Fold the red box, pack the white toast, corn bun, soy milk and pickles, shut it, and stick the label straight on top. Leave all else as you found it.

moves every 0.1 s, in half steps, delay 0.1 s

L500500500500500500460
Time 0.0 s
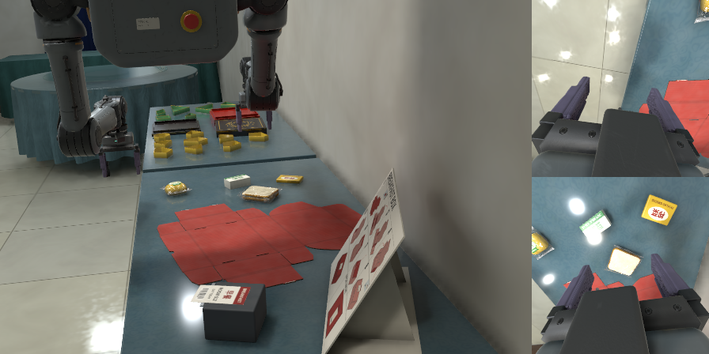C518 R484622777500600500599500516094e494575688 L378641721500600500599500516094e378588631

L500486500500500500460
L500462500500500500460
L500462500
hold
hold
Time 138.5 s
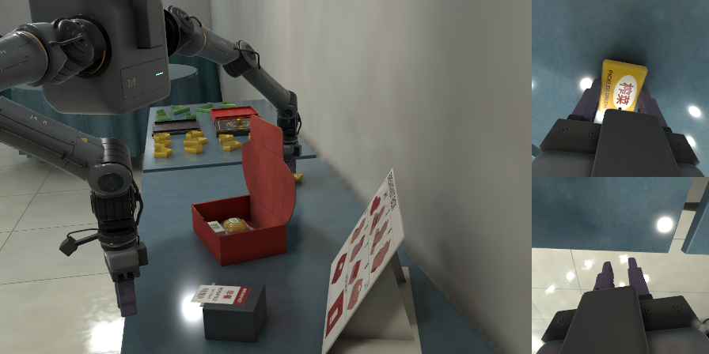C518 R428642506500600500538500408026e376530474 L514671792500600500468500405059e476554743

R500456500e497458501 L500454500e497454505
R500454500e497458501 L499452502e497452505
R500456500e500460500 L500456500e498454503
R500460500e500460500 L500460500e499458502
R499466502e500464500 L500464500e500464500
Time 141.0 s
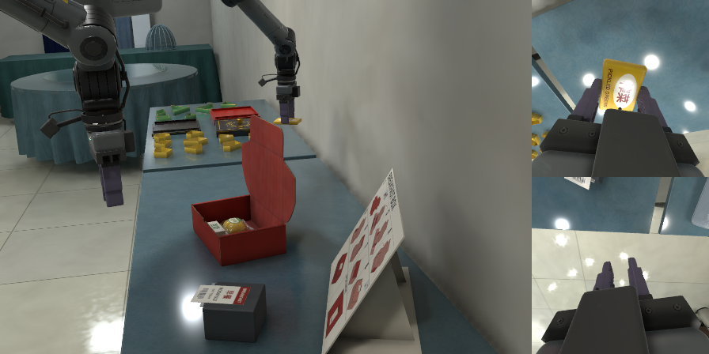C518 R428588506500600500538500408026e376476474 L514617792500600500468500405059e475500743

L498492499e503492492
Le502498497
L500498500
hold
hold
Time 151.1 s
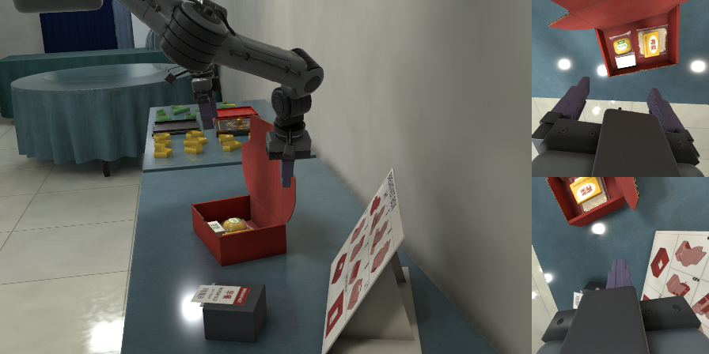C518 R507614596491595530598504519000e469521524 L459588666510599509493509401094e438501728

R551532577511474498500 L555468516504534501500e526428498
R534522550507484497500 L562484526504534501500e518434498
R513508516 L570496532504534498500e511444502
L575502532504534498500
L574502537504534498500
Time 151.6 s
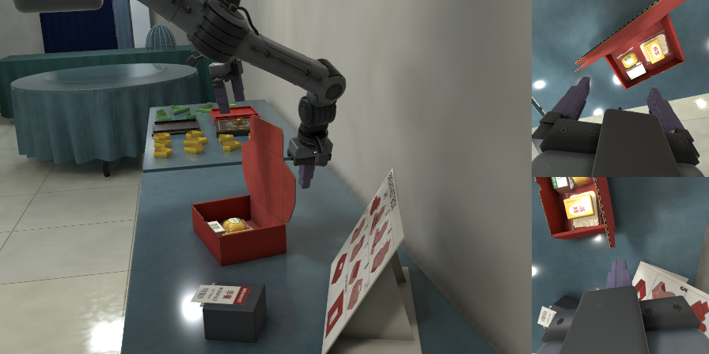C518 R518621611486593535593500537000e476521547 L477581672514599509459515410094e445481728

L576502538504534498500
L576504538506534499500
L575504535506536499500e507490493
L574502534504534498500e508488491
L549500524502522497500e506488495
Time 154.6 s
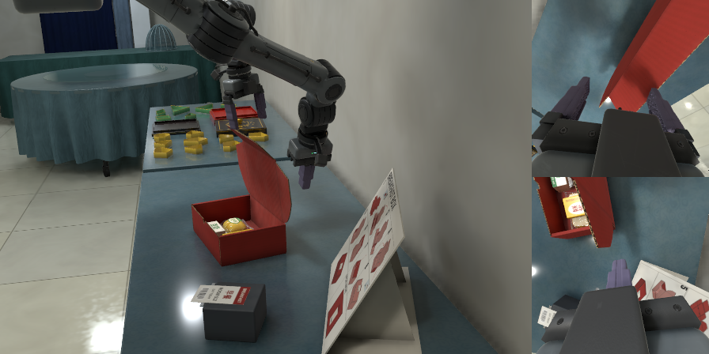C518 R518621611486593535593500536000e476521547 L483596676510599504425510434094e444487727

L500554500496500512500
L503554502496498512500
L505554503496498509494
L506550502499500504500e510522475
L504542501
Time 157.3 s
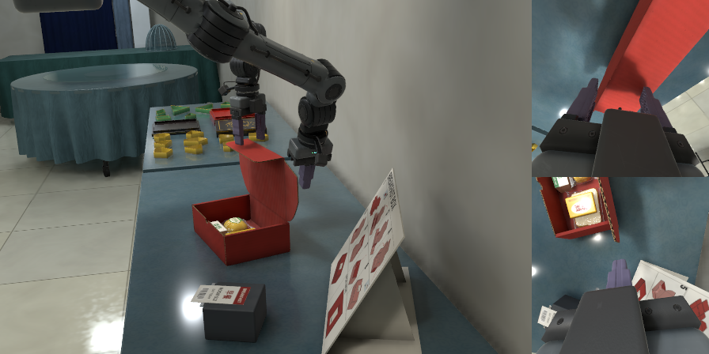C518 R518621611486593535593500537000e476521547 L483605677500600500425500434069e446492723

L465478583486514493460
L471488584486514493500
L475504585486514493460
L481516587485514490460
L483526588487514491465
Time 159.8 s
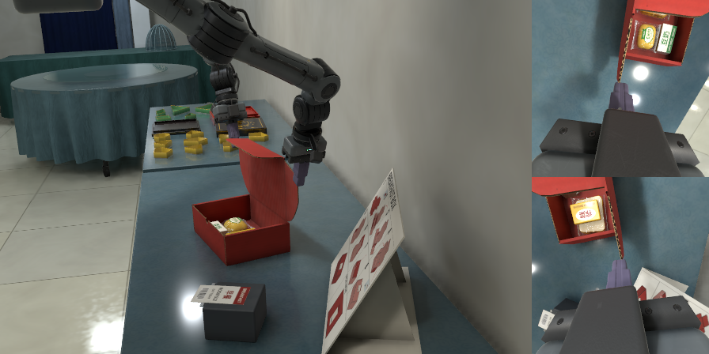C518 R513621617485593534592500540000e475523548 L470621714515593466408500460000e414496748

R468502497 L476500479e491492506
R458502500 L473502469
R451504505 L474502460498500499500
R442504513 L473504447
R441506525502496501514 L479504439498502499514
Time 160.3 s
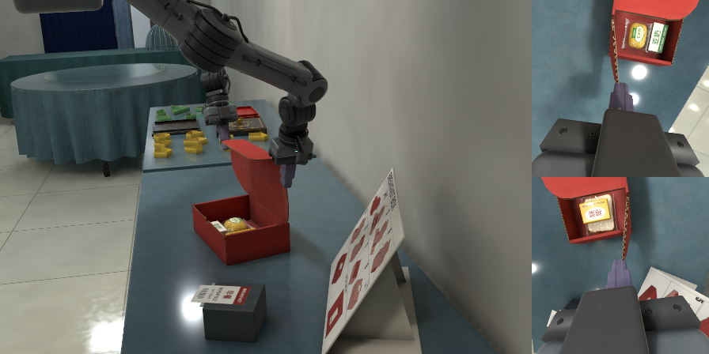C518 R503621615486593533592500540000e471526539 L462621708515593467409500459000e411496750

R453508533502488501500 L494506442498510499500
R466508539502482501533 L508506450498518499533
R479504544502478501500 L521506456500522500500
R488504543500478500500 L526504462500522500500
R494498530500486500500 L518500474500514500500
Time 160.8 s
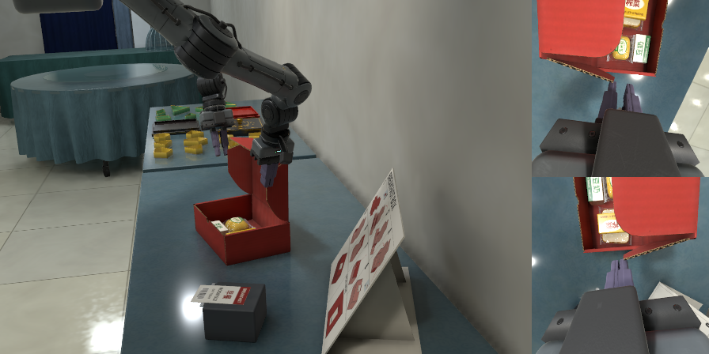C518 R494622624481593532586500551009e471527545 L462622695511593465405500470022e416498746

R492494512 L503496485
R487498498 L490498490
R480506494 L482504490
R472512491 L475512487e498504499
R466518486 L467518484
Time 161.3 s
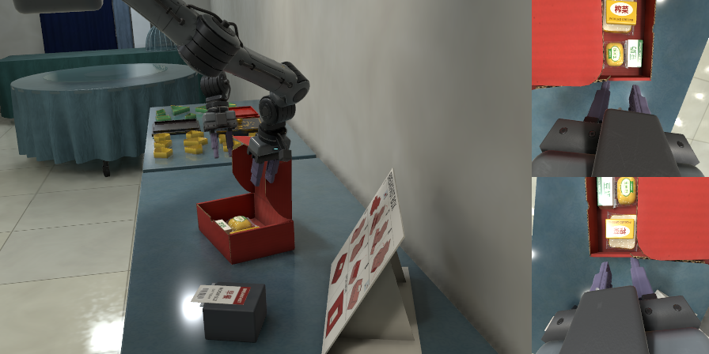C518 R490623627479593531583500556033e470528547 L462623691509593464403500476033e419499745

R463524484 L462524481
R458530480 L458530480e473530501
R458536480 L458534480
R461540483 L461538483
R466540486 L468540483
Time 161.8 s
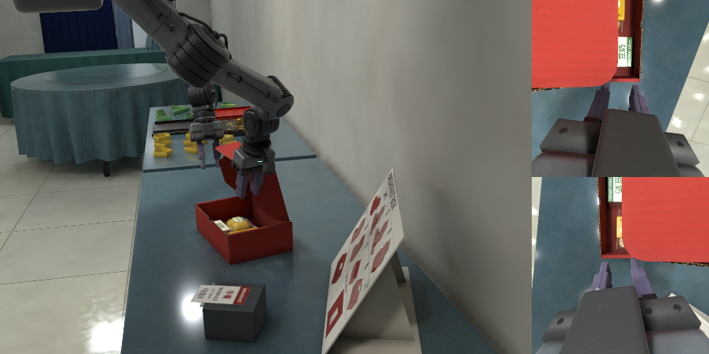C518 R479631622479593531583500556033e464533541 L451631686509593464403500476033e414506744

R473540486 L472542488
R479540488 L477540491
R481540492 L480538491
R483538493 L485538494
R486536493 L486538495
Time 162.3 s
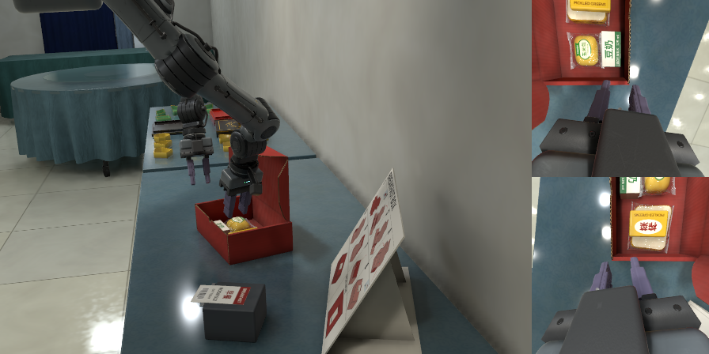C518 R473641619479593531583500556033e461536541 L444641683509593464403500476033e413512740

R492534494 L491534496
R495530494 L491530499
R502518487 L492518512
R509500472 L487500525
R520468458e514478449 L482466544e482462536
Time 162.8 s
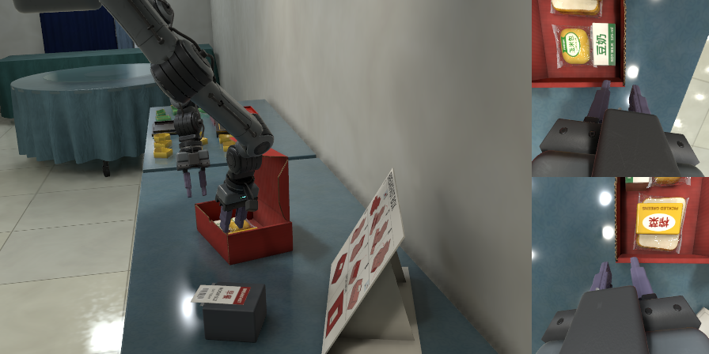C518 R471649616479593531583500556033e458538542 L441649684509593464403500476033e412517738

R523438445e518466425 L479434551500500500534
R511432435e507464412 L494416537505498503500
R489440432500500500500e494466411 L509412511510496510500
R481444429 L519410496512494511500
R482448434 L524414490515494510500
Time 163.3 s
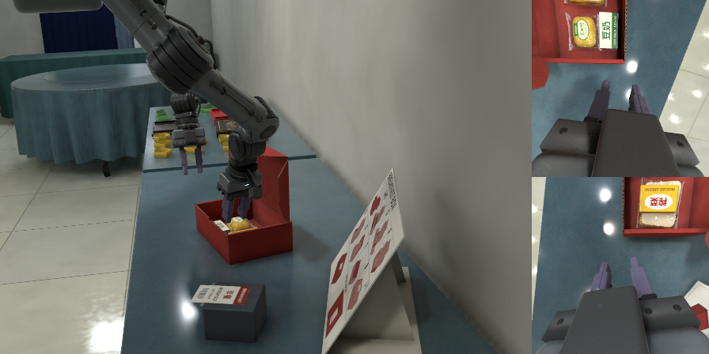C518 R473635601480593531583500556033e460530524 L439632692507595468403498474038e408503748

R488468460 L533428474516494511500
L545446453516492511500
L553468437516492511500e592502452
R500500500 L549486432515494510500
L531496456
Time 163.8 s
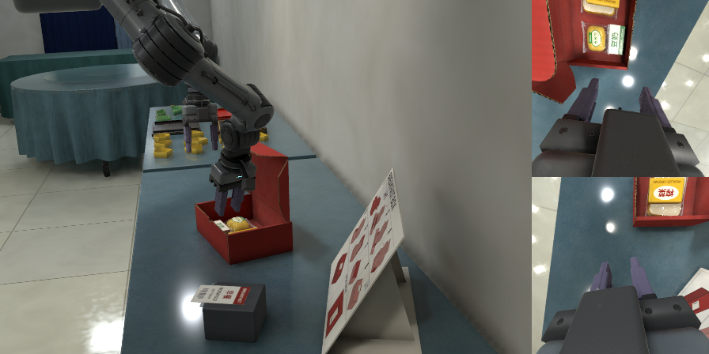C518 R471628593479593531583500556033e458525513 L451614681499599484406493466067e425498741

hold
L499500502
hold
hold
hold
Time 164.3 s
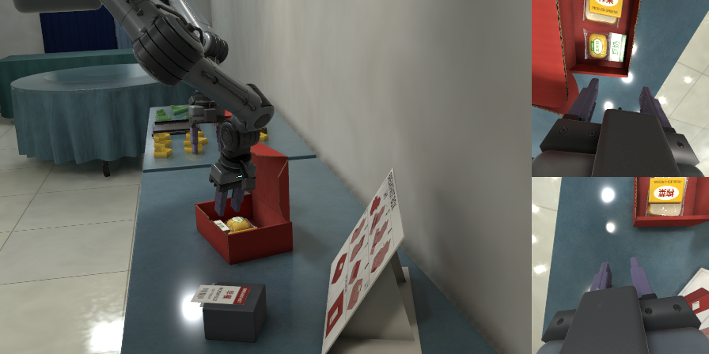C518 R471628592479593531583500556033e458525513 L453614677497599486406493465067e427499739

R527480517500504500467 L486478534495498497460
R556458531500508500500 L473456571488496492460
R567450544500510500500 L471448592488496489460
R564452537500510500500 L481452584486496488500
R567450534500508500500 L509462579484496489460
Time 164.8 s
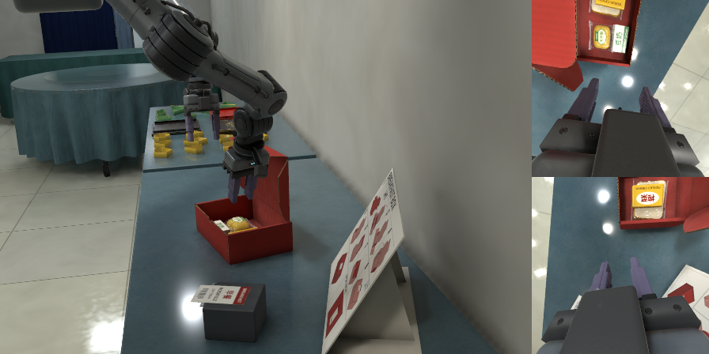C518 R482619599481593532586500551029e464523519 L448605692504598478407496463054e405489754

R565450535500508500500 L541476582484496489460e446470521
R567450537500510500500 L566490577486496488467e483484507
R565452535500510500500 L571498563488496489500e506498499
R565452535500508500500 L547500537e508498498
R559456534500508500500 L515502513498498499500
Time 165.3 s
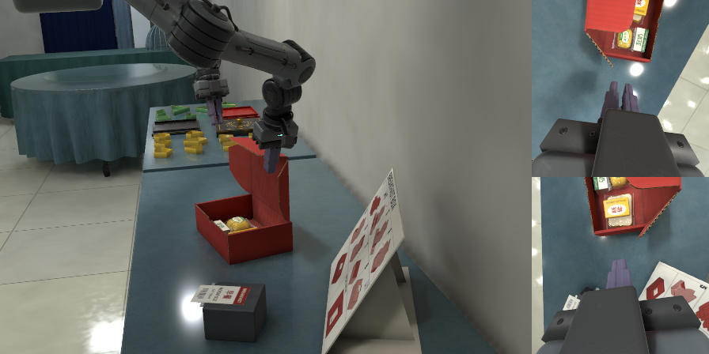C518 R500606609484593534590500543000e473519529 L462601712515593466408500460000e400485756

R535472519
hold
hold
R500502500
hold
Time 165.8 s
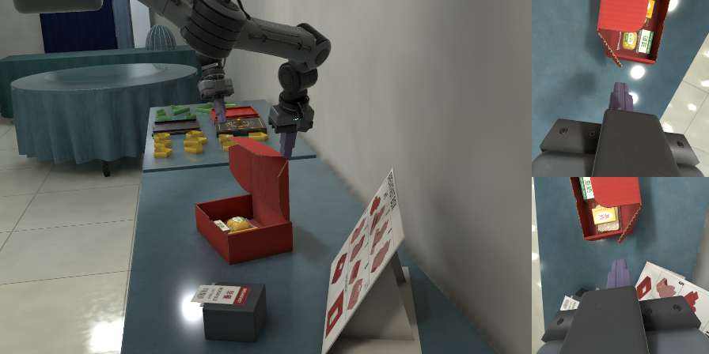C518 R507601612485593534591500540000e475517532 L462601712515593466408500460000e400485756

hold
R500508500e501504498 L500508500e500508500
R500524500e501520498 L500524500e500524500
R498540499e500536500 L498538499e500538500
R497550501e499544502 L498548499e501546498
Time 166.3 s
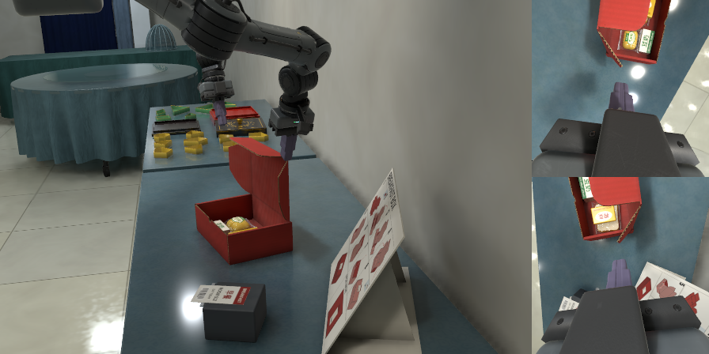C518 R507605612485593534591500540000e476521532 L462605712515593466408500460000e400490756

R499550502e498544503 L500550500e503546499
R500542500e499540502 L500544500e501540498
R501536498e500538500 L500538500e500536500
R503536499e501538498 L500536500e499536502
R500540500e501540498 L500538500e499540502
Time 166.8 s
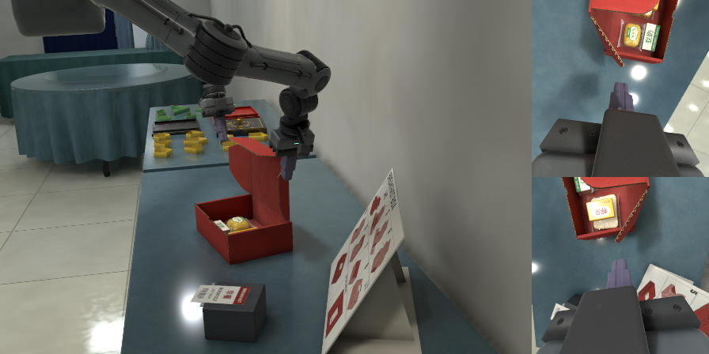C518 R507617612485593534591500540000e475533532 L462617712515593466408500460000e401502756

R500536500e501540498 L500536500e496538502
R500522500e501532496 L500524500e493530503
Le496510502
hold
hold
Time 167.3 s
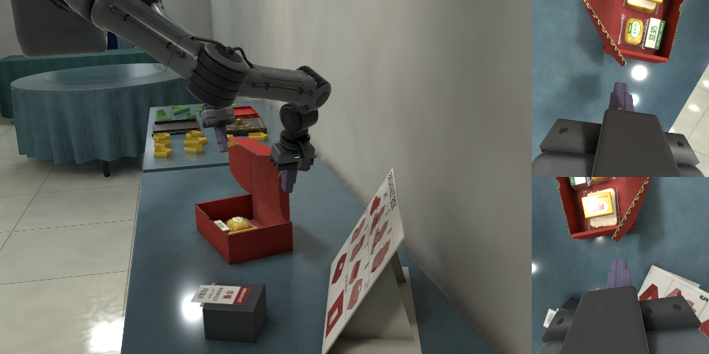C518 R507623612485593534591500540000e476539532 L462623712515593466408500460000e400507756

hold
hold
R490502518 L507500483
R482504534 L514500466498500499500
R480502530 L511500466
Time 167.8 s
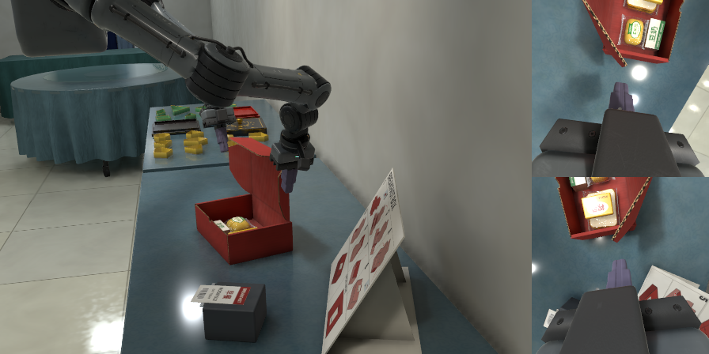C518 R506623614485593534591500540000e476540532 L463623711515593466408500460000e401508756

R482500519 L501500474
R477500516 L497500473
R470500518 L497502473
R472500522 L500502471
R479500527500502500510 L506500467500500500510
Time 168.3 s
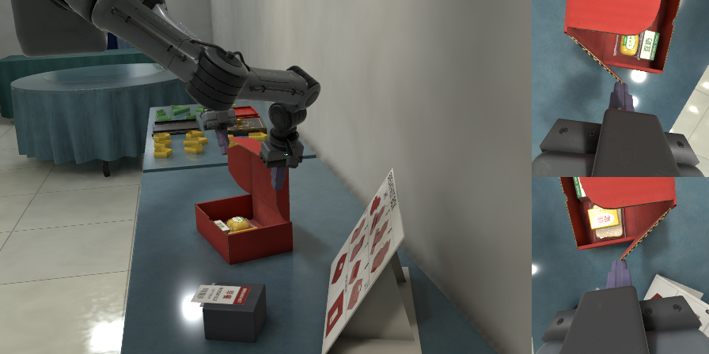C518 R499623620485593534591500540000e475542535 L463623702515593465408500460000e404510754

R492500533500500500509 L518498474500500500509
R503502534500500500528 L528498480500500500528
R517500529 L532500496
R525500520500500500539 L531500504500500500540
R527500514 L529500510500500500539
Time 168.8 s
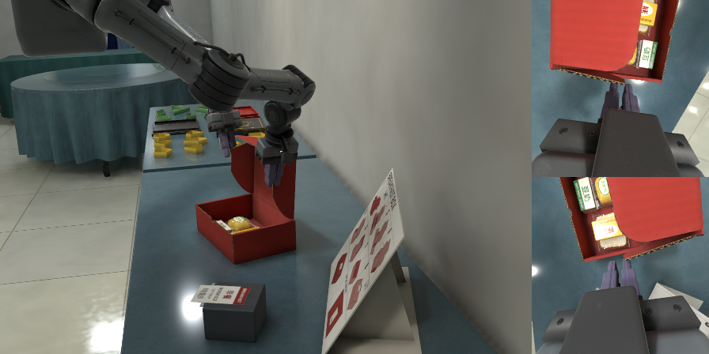C518 R499623628485593534592500540012e476542543 L469623697515593466408500460008e410511752

R525502513500500500540 L526500511500500500540
R522500510500500500533 L522500508500500500540
R518500510500500500530 L520500506500500500537
R517500507 L517500504
R513502506 L514500505
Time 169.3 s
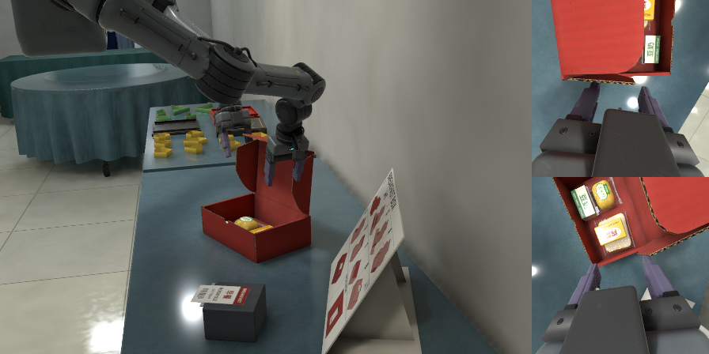C518 R505623631485593534592500540077e478541547 L475623699515593466409500460070e413512751

R506500509500492500500 L510500500498508499500
R500500510500484500500 L507500493499518497500e520492492
R496498517503474499500 L509498484501526498500
R492498522503466499500 L513498477500534500500
R490498525500464500500 L511500474499536502500
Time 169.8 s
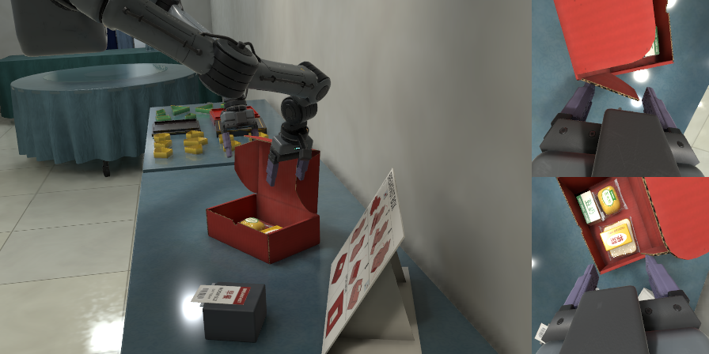C518 R506624634480593532585500553078e480538556 L478623698510593464404500473078e420510747

R487498523500466500490 L505502475500534500490
R472502510500478500500 L489502473498522499500
R455508498500488500486 L473504465497512498490
R449514494 L466510462496508499490
R457518495497494501492 L468518468496506499490
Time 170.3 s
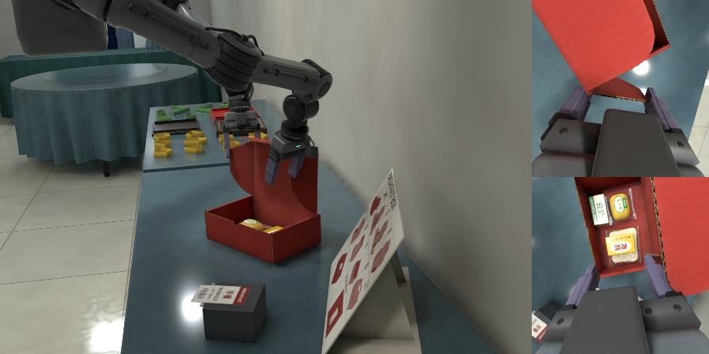C518 R501624635474592529574499568063e480538556 L475624693504593464400500491081e422511746

R473522486 L470524484497504501490
R475524483497498498497 L469526488499502502483
R474524485 L468530490
R477524487 L472528491
R488514492 L487514494
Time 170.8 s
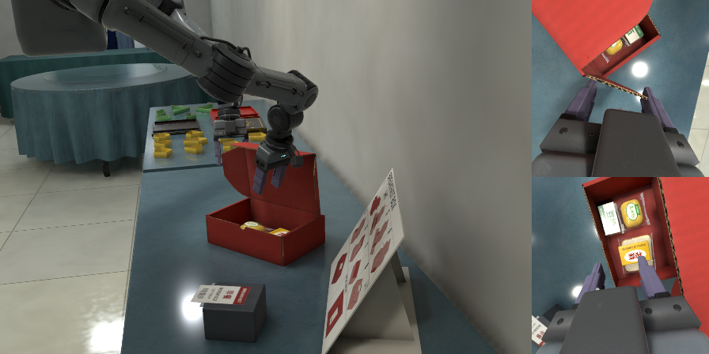C518 R493629632475593527573500569055e478542553 L468629690503593462400500493072e420514747

hold
hold
hold
hold
R498502496498500499477 L499500504
R484514477491496492500 L492496526
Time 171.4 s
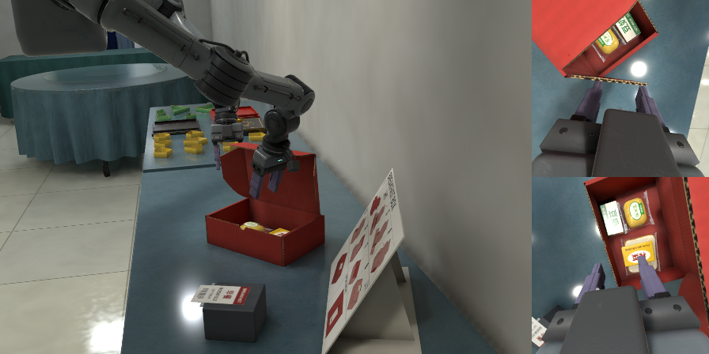C518 R492631631475593527572500569055e477543552 L467631689503593462400500493055e419515746

R472530456484492481500 L490490546500496500500
R476546464480492479500 L515482549500488500500
R489556480479490478500 L549474539500482500500
R503560492479490478500 L569470533500480500500
R505564496480492479500 L564474527500480500527
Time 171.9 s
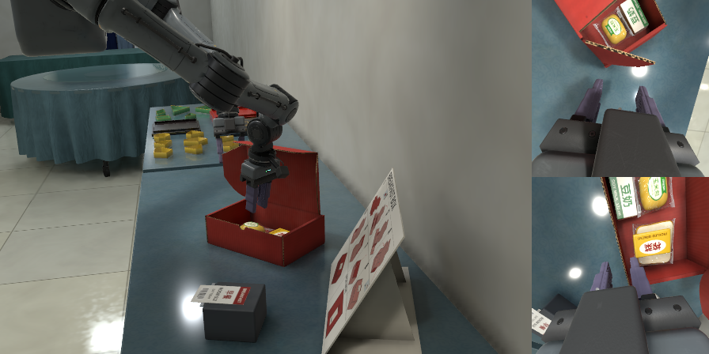C518 R487642624490599510567500574032e474546553 L473626700506593463401500483055e417512749

R504564498487494484500 L537484516502488501500
R501562498492496490500
R501560498496498495500
R500556500
R500532500
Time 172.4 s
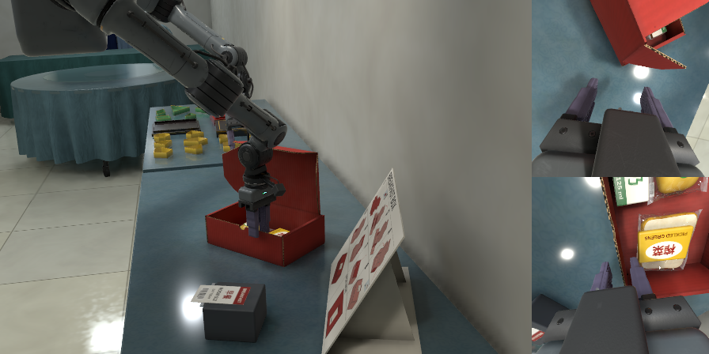C518 R488658623500600500564500577032e471550562 L479623703509593464403500476077e418511748

R500510500
hold
R500500500500500500468 L502500501
hold
hold
